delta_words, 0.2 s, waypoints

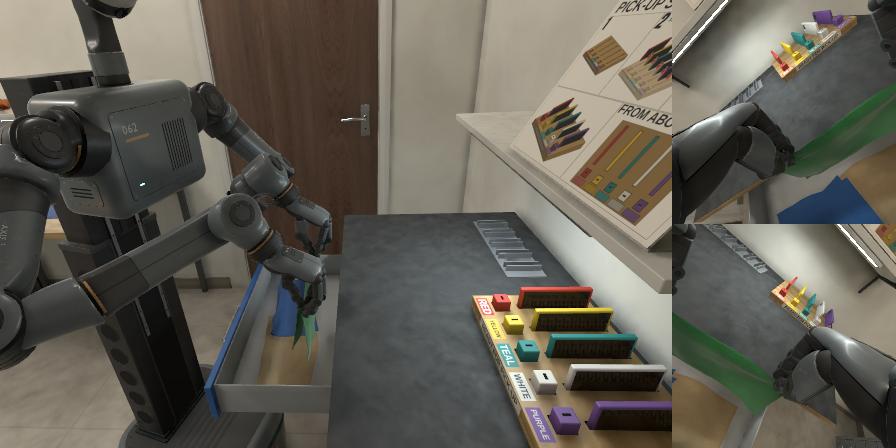R -77 455 575, 0 100 0, 100 0 -5, 0, tips 16 34 123, 23 47 124, 6 47 124, -13 47 121. L -70 457 772, 0 100 0, -100 0 4, 0, tips 17 -36 123, 24 -50 125, 6 -47 124, -13 -47 121. Base. Camera 1379, -2 45 89, 100 5 0

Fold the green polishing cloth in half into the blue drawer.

R down 40 tipaway 0t505531486i499481490m500490494r500501500 L down 40 cw 1 tipright 1t504469486i498522490m500509495r500500500 B500500500
